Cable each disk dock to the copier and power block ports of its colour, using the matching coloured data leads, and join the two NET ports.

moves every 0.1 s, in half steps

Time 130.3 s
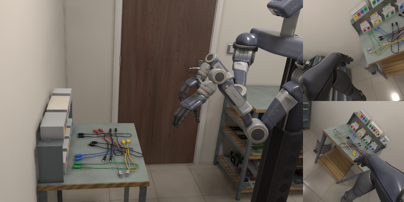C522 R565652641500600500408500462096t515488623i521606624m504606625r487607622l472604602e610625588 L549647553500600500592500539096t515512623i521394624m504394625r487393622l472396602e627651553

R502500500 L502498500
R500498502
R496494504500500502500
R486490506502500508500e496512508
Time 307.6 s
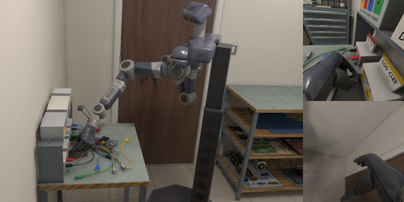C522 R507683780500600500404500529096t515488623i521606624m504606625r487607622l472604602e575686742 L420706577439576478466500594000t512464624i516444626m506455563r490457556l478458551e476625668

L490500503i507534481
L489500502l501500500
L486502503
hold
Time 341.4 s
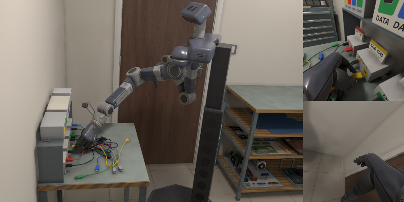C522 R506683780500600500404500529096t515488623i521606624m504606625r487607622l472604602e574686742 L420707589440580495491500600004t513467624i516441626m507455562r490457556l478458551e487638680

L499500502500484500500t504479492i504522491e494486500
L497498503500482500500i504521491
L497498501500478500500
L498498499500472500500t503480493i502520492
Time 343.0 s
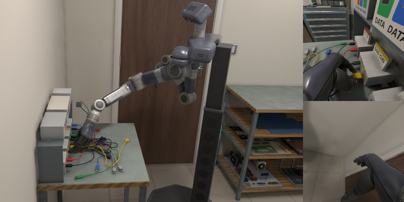C522 R507683780500600500404500529096t515488623i521606624m504606625r487607622l472604602e575686742 L418706588444580480467500594004t512467624i516441626m507455562r490457556l478458551e490645679

Lt507480494i504520492
L493498502t507477492i505524490
L491498501t507476491i505525489
L489500502
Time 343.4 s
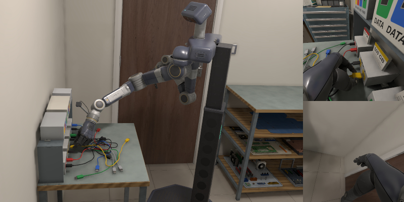C522 R507683780500600500404500529096t515488623i521606624m504606625r487607622l472604602e575686742 L418706588444581480467500594004t513466624i515441626m507455562r490457556l478458551e490645678

L489502502
L487502501
hold
L487500501
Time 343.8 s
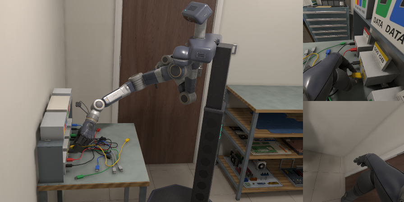C522 R507683780500600500404500529096t515488623i521606624m504606625r487607622l472604602e575686742 L418706588444581480466500594003t512466624i516441626m507455562r490457556l478458551e490646678

hold
hold
L500500500t509478492i505524490
L511500500t508479493i504523491
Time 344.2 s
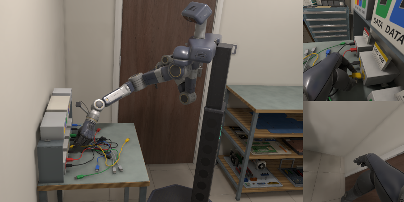C522 R507683780500600500404500529096t515488623i521606624m504606625r487607622l472604602e575686742 L418706589444580480467500594003t513466624i515441626m507455562r490457556l478458551e490645678

L513502500t507480493i504522491e505496510
L515500501e503496510
L511498500t504481493e502498505
Li502521492e502500501
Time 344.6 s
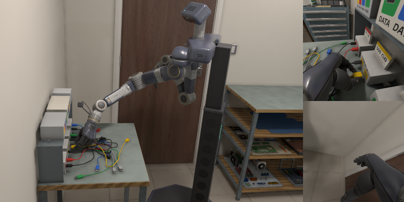C522 R506683780500600500404500529096t515488623i521606624m504606625r487607622l472604602e574686742 L420707589444580481467500595004t516467624i516441626m507455562r490457556l478458551e491645680

hold
hold
L500502500500510500500t501481494i504520492
L496502499497520501500t500482494
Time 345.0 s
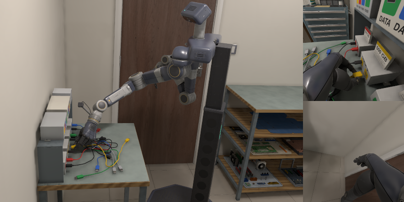C522 R506683780500600500404500529096t515488623i521606624m504606625r487607622l472604602e575686742 L420707589443580483470500595004t518467624i515441626m507455562r490457556l478458551e490644680

L496500499497514501500
L496498499
L496498499
L497498497
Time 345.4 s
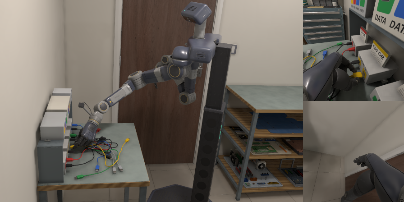C522 R507683780500600500404500529096t515488623i521606624m504606625r487607622l472604602e575686742 L419707589442580485476501597004t515467624i517441626m507455562r490457556l478458551e490643680

hold
L497500501
L496498500
L494496500
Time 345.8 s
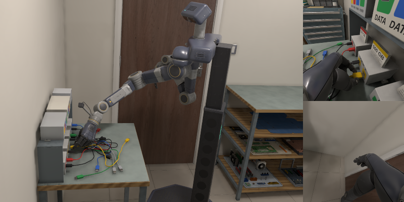C522 R507683780500600500404500529096t515488623i521606624m504606625r487607622l472604602e575686742 L418707588442580485476501597004t514467624i517441626m507455562r490457556l478458551e489643680

L493496502
hold
Lt505481493
hold
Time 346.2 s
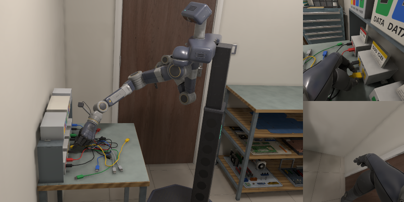C522 R507683780500600500404500529096t515488623i521606624m504606625r487607622l472604602e575686742 L418707589442580485476501597004t514467624i517441626m507455562r490457556l478458551e489643680

L496500500
L502500501e495488502
L506502500e496486505
L510502502e500496504
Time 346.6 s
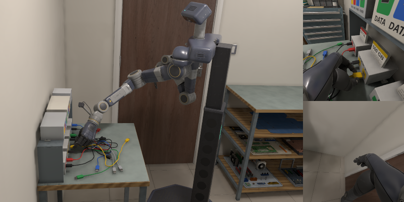C522 R506683780500600500404500529096t515488623i521606624m504606625r487607622l472604602e574686742 L419707589442580485476500597004t515467624i517441626m507455562r490457556l478458551e489642680

L515500501e504500506
Le503502503
hold
hold
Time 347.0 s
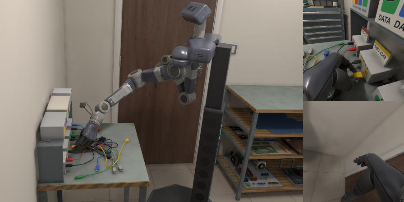C522 R507683780500600500404500529096t515488623i521606624m504606625r487607622l472604602e574686742 L420707589442580485476501597004t515467624i517441626m507455562r490457556l478458551e489642681

hold
L497500501502486501500
L495500502502474501500
L496498500500482500500
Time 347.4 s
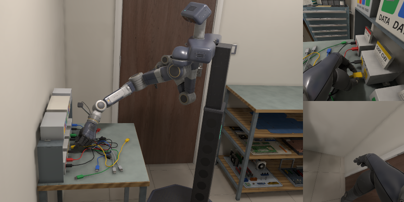C522 R506683780500600500404500529096t515488623i521606624m504606625r487607622l472604602e574686742 L419707589443580480467500594004t515467624i517441626m507455562r490457556l478458551e491646680

L496498499500494500500
L496498499
L496498499
hold
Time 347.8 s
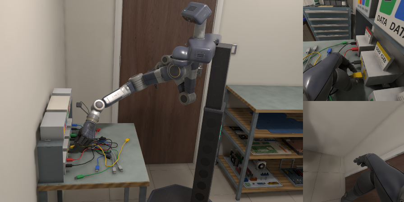C522 R507683780500600500404500529096t515488623i521606624m504606625r487607622l472604602e574686742 L419707589444580479464500593004t515467624i517441626m507455562r490457556l478458551e491646679

hold
L496498500
L494496500
L494496500t506481494
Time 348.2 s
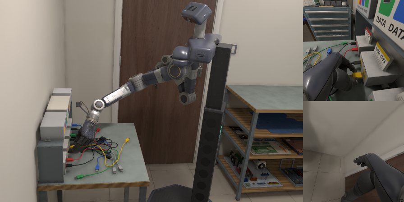C522 R507683780500600500404500529096t515488623i521606624m504606625r487607622l472604602e574686742 L418707589444580478464500593004t514466624i517441626m507455562r490457556l478458551e490646679

hold
hold
L499500502
L506502500
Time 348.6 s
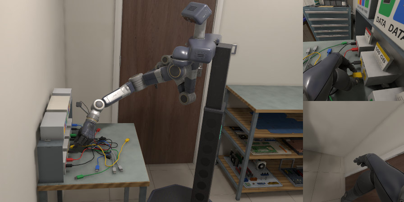C522 R507683780500600500404500529096t515488623i521606624m504606625r487607622l472604602e574686742 L419707589444580479464500593004t515467624i517441626m507455562r490457556l478458551e491646679

L510502502
L512502502
L510500502
hold
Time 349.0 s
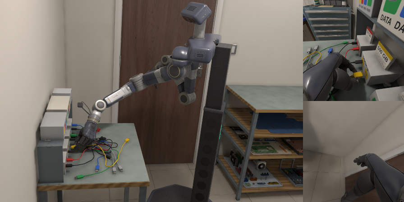C522 R506683780500600500404500529096t515488623i521606624m504606625r487607622l472604602e574686742 L420707589444580479464500593004t518467624i517441626m507455562r490457556l478458551e492647680

L504498500
Lt501481493
hold
L500498500500504500500
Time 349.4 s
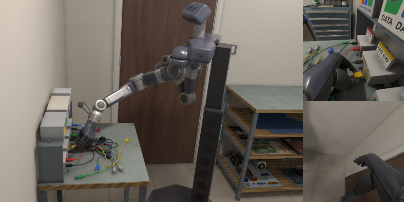C522 R506683780500600500404500529096t515488623i521606624m504606625r487607622l472604602e574686742 L420707589444580479464500593004t517467624i517441626m507455562r490457556l478458551e492646680

L498494499502516501500
L496492499502522501500e482466502
L497494497e486480497
L497498497e495496496
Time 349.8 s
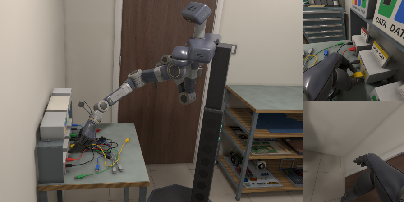C522 R507683780500600500404500529096t515488623i521606624m504606625r487607622l472604602e575686742 L419706589442580486475499597004t517467624i517441626m507455562r490457556l478458551e489642680

L497498497498500499500e498504495
hold
L500500500
L497500501
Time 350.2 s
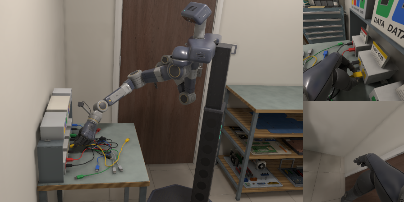C522 R507683780500600500404500529096t515488623i521606624m504606625r487607622l472604602e574686742 L418706589442580485475500597004t517467624i517441626m507455562r490457556l478458551e489642680

L496500500
L496500500
hold
hold
hold
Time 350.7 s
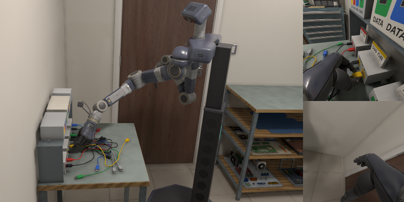C522 R507683780500600500404500529096t515488623i521606624m504606625r487607622l472604602e574686742 L418706589442580485475500597004t517467624i517441626m507455562r490457556l478458551e489643680

Lt501482494
L497498501t502477491i503524489
L496498500i503525489
L494498500t502476491
L494500498
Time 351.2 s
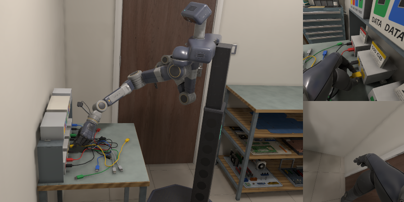C522 R507683780500600500404500529096t515488623i521606624m504606625r487607622l472604602e574686742 L418706589442580485475500597004t516467624i516441626m507455562r490457556l478458551e489643679

L494500500
L493500502
L493500502
hold
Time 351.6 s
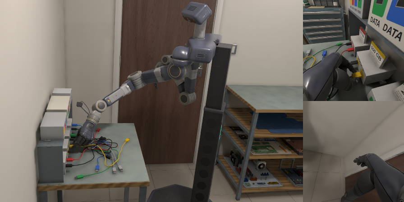C522 R507683780500600500404500529096t515488623i521606624m504606625r487607622l472604602e574686742 L417706589443580485474500597004t515467624i516441626m507455562r490457556l478458551e489643679

hold
hold
hold
L498500499t502483494i503518493
L502500501500502504500t501495499i501505499
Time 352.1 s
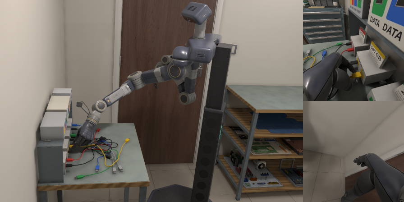C522 R507683780500600500404500529096t515488623i521606624m504606625r487607622l472604602e574686742 L417707589443580485475500597004t515467624i516441626m507455562r490457556l478458551e489643679

L506502502497500514500t500501500i500499500
L510504502493500525500t500502500i500498500
L516506502493500530500t500503500i500497500
L523508502493498530500t500504500i499496500m500500501
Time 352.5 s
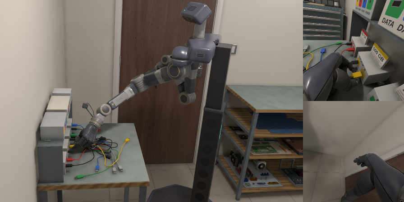C522 R506683780500600500404500529096t515488623i521606624m504606625r487607622l472604602e574686742 L418707589432572483475500597007t515469625i515438626m507455562r490457556l478458551e495649682

L523506502493498531500m500500502r500501502l500501501
L518504502492500529500t500501500m500500505r500502506l501502505
L510502502496500518500i500499499m500502508r500502505l500502504
L504502500i500500499m500501504r500502504l501502507
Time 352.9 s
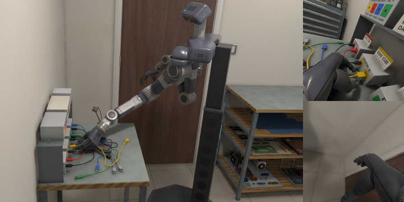C522 R507683780500600500404500529096t515488623i521606624m504606625r487607622l472604602e574686742 L421708589419554478474500597012t515472625i515434626m507455567r490459560l479460554e509664680

Lm499501506r500502504l500501506
Lm499501504l501501506
Lr500500502l500500504
Lm500500502r500500502
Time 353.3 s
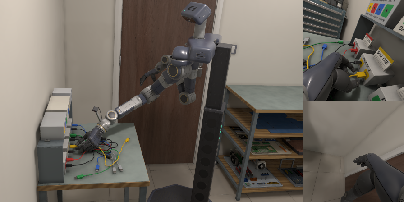C522 R506683780500600500404500529096t515488623i521606624m504606625r487607622l472604602e574686742 L421708589419554478474500597011t515472625i515434625m506457573r490461564l479461561e509664680

L503498499500496500500t500495500i500505500r500499502l500499500
L500498500499492502500m500499501l500500499
L500496500499492502500t500495500l500500498
Lt500495500i500505500
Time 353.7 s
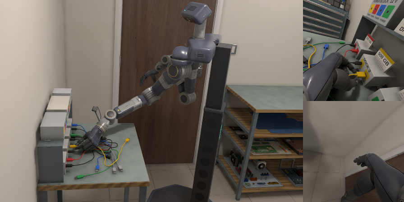C522 R506683780500600500404500529096t515488623i521606624m504606625r487607622l472604602e574686742 L421708589419554475470500595005t515468625i515438625m506457574r490460566l479461561e511666679

L502498501t500495500i500505500
Lt501500500i500503500
L501500498500502500500t501493498i501507498r500500499
L501500498500508500500t501490497i502510497m500500498r500500497l500500498
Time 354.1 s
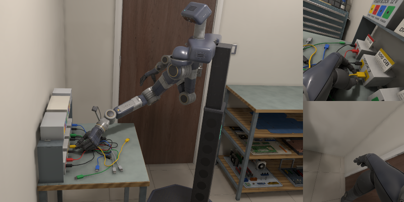C522 R507683780500600500404500529096t515488623i521606624m504606625r487607622l472604602e574686742 L421708589420554475470500595002t515466625i516441626m506456574r490460566l479461560e511666679

L501500498499510502500m500500497l500500497e490490505
Lt501491497m500500497r500500497
Lt502494498m500500497l500499498
L498498499500500500500t502493498i501507497m500500497r500499498l500499498
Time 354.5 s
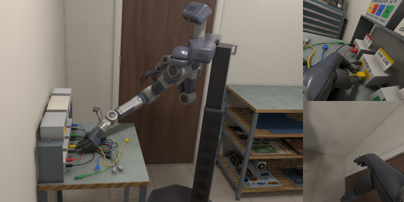C522 R507683780500600500404500529096t515488623i521606624m504606625r487607622l472604602e574686742 L422708589418553478474500597000t514460623i516444625m506456571r490460563l479461557e509664680

Lt502492498i501508497m500500497r500499498
Lt502491497i501509496m500500497r500499498l500499498
Lt502490497i502510497r499499498
L496498499t502489496i502511496m500500498r499499498l500500498
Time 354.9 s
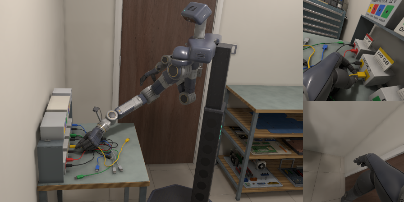C522 R507683780500600500404500529096t515488623i521606624m504606625r487607622l472604602e574686742 L421708589419554478474500597000t514460623i516445625m506456567r490459560l478459554e509664680

L496498500t502488496i502512495
L490498503t503487495i502514494m500500498r500499498l500500499
L488498504
L483498505t504485495i503516494m500499498l500499499
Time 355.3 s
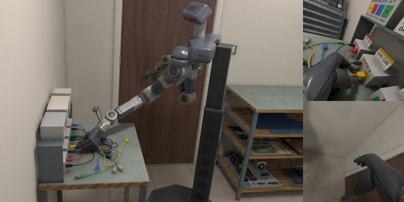C522 R507683780500600500404500529096t515488623i521606624m504606625r487607622l472604602e574686742 L421708589419554478473500596000t513459623i516445625m506456565r490458558l478459553e509664680

L482498504t504484494i503517493r500500499
L481500506
Lt504484493i503518492m500500499r500499498l500500499
L481498506
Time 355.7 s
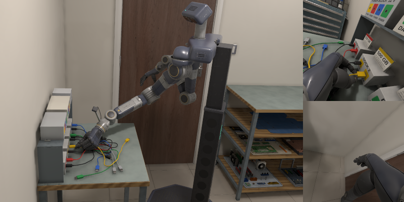C522 R507683780500600500404500529096t515488623i521606624m504606625r487607622l472604602e574686742 L421708589419554477473500596000t513458623i516445625m506455564r490458557l478458552e509665679

L480496503
hold
L483500505
L485500507
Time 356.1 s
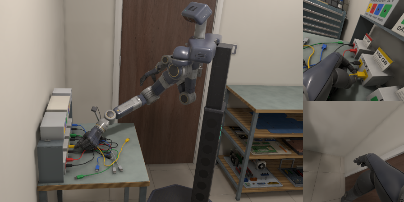C522 R507683780500600500404500529096t515488623i521606624m504606625r487607622l472604602e574686742 L420708589419554477473500596000t513458623i516445625m506455564r490457556l478459551e509665679

hold
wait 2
L487498506
L489498507
L486498508
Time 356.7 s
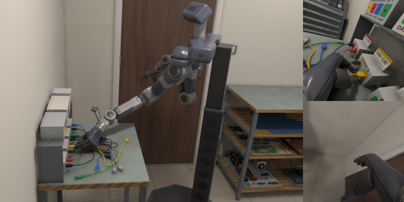C522 R507683780500600500404500529096t515488623i521606624m504606625r487607622l472604602e574686742 L420708589419554477473500596000t513458623i516445625m506455564r490457556l478459551e509665679

L485498507
L482498508
L481500510
L480498508
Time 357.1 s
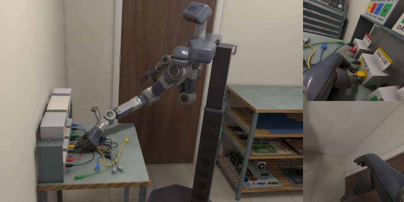C522 R507683780500600500404500529096t515488623i521606624m504606625r487607622l472604602e574686742 L420708589419554477472500596000t513458623i516444625m506455564r490457556l478459551e509666678

L478496507
hold
L479498509
hold
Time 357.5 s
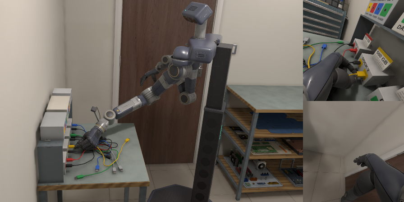C522 R507683780500600500404500529096t515488623i521606624m504606625r487607622l472604602e574686742 L420708589419554476472500596000t513458623i516444625m506455564r490457556l478459551e509666678

hold
L490498503t504485494m500500499
L503498499t504489496i503514495m500500501r500501501
L513492500t503501499i501503498m500500502r500502504l501502503
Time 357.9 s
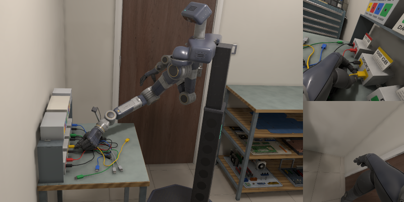C522 R506683780500600500404500529096t515488623i521606624m504606625r487607622l472604602e574686742 L420708589419554478474500596000t514458623i517444625m506455564r490457557l478459551e510665679

L522482504t502512501i499492500m500501506r500502508l501502507e496476528
L535472509501500498500t501515501i498489500m500501509r500501505l501501505
L543466511502500494500t500514502i498488501l500501503
L540470508502500488500t500507501i499494501m500500505r500500502l500500502e453412540
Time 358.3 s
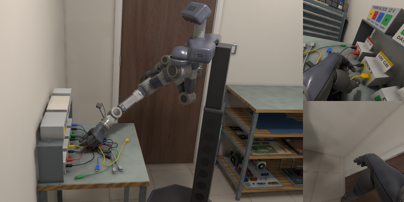C522 R507683780500600500404500529096t515488623i521606624m504606625r487607622l472604602e574686742 L427703591420556479474500597013t515473624i515433625m506456573r490459563l479461557e506655687

L533474502504500482500t499502500e470438525
L530476500505500481500i500501500r500500502e498476516
L528474504505502481500t500499500r500500502l501500501e510490514
L537464503507500475500e503480516
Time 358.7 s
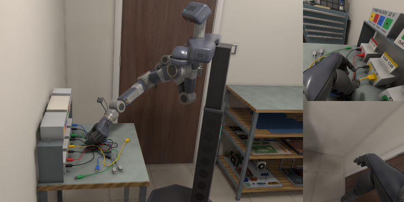C522 R506683780500600500404500529096t515488623i521606624m504606625r487607622l472604602e575686742 L433698592428567481474500597014t515473624i515433625m506456574r490459565l479461559e503647692

L545456506507500469500r500501501e494466517
L545458506509500465500
L537464503511500464500
L525472501511500464500
